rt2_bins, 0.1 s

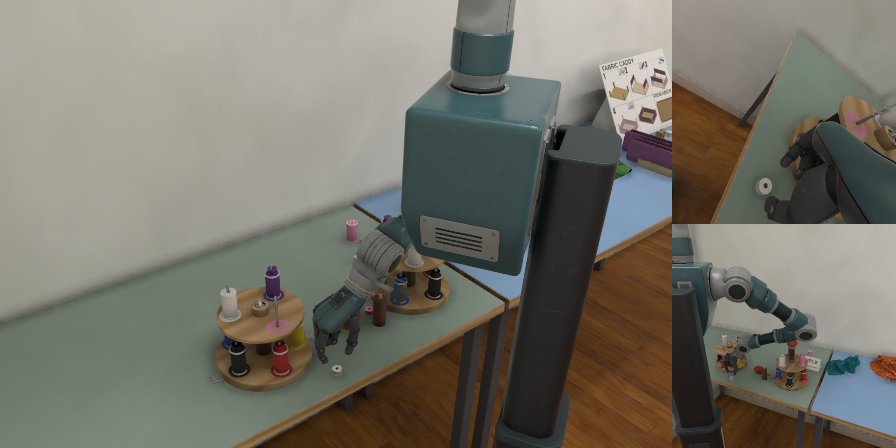R 284 -65 51, -1 0 -100, 61 79 0, 23, tips 15 21 124, 15 74 126, 6 43 74, -10 40 66, -21 39 60. Base. Camera -110 793 885, 36 -79 -50, -91 -41 -1

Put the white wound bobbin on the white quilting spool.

0 128 128 120 128 128 128 203 128 128 128 128 128 128 128 128 128 128 128 128 128 128 128 128 128 128
